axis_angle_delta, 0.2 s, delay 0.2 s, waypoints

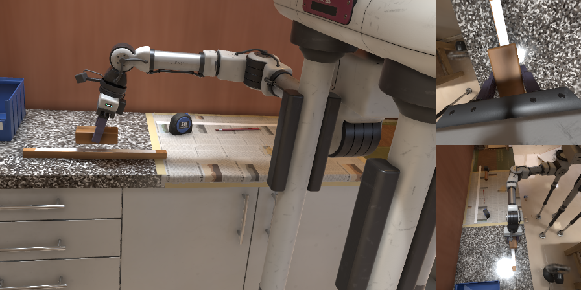R 645 499 70, 1 29 -96, 100 -1 0, 50. Camera -533 463 542, 90 -23 -38, -21 -97 10

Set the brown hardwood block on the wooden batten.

position: 0.2 0.0 -1.5; rotation: 0.01 0.16 -0.99 0.5; gripper: 4.0
